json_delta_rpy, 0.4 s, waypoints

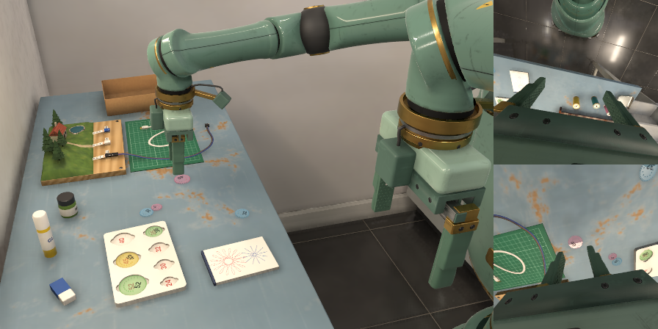R 543 -421 44, 7 1 -100, 0 100 1, 43. L 349 45 210, 0 0 -100, 0 100 0, 110. Camera 611 381 552, -21 -81 -55, -97 25 0

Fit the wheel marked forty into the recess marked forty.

{"right": {"position": {"x": -5.1, "y": 1.6, "z": -32.5}, "rotation": {"roll": -0.1, "pitch": -0.6, "yaw": 0.0}}, "left": {"position": {"x": 0.2, "y": 0.1, "z": -0.1}}}
